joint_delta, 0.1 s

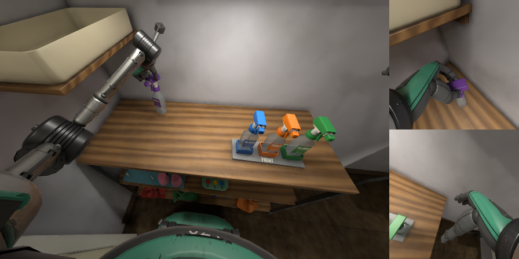R joints 68 88 -39 97 80 -77 18, 490 -498 351, 0 0 -100, 99 -17 0, 96, tips 15 -12 123, 21 106 124, 4 106 125, -13 107 122, -28 104 102. L joints 61 30 -40 87 11 -100 103, 656 264 233, 41 -12 -90, -30 -95 -1, 21, tips 14 -27 124, 24 -61 126, 7 -63 125, -10 -40 58, -21 -40 53. Torso joints 258. Base. Camera 128 9 544, 62 8 -78, 11 -99 -1

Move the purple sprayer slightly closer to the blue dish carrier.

R500501500501500500501500t500500500 L463545486617490496519485t504476492i498514495m499510495r500499499l500499498 B500500500
